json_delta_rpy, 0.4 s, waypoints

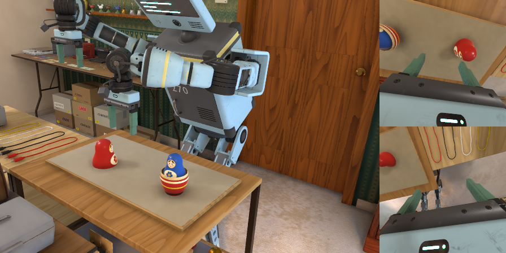R 496 -291 307, 0 0 -100, 0 -100 0, 110. L 595 109 168, -1 0 -100, 0 -100 0, 82. Base. Camera 1261 864 551, -75 -56 -35, -61 80 3

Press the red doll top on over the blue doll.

{"right": {"position": {"x": 0.0, "y": 0.1, "z": 0.8}}, "left": {"position": {"x": 5.8, "y": -87.5, "z": -29.4}, "rotation": {"roll": -0.2, "pitch": -0.3, "yaw": 0.0}}, "base": {"forward": 0.0, "left": 0.1, "turn_left": 0.0}}
